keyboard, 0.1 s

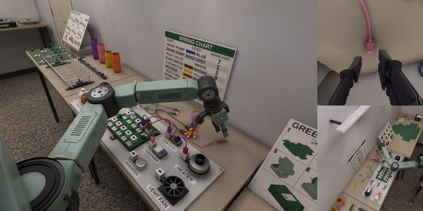R 287 521 582, 46 88 12, -25 0 97, 30. Base. Camera 1450, 2 57 82, 100 -3 0

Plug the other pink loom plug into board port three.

> f10
